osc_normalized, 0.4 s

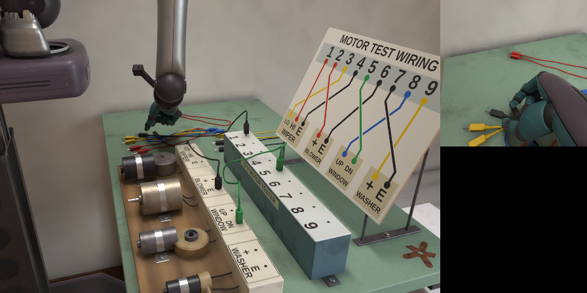R 312 152 49, -44 36 -82, 63 77 -1, 9, tips 16 30 125, 15 64 125, 6 44 74, -10 40 66, -22 39 60. Base. Camera 148 -930 489, 30 85 -43, 94 -33 0

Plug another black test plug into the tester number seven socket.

[0.001, -0.004, -0.006, 0.000, 0.000, 0.000, 0.81, 0.000, 0.000, 0.000, 0.000, 0.000, 0.000, 0.000, 0.000, 0.000, 0.000, 0.000, 0.000, 0.000, 0.000, 0.000, 0.000, 0.000, 0.000]
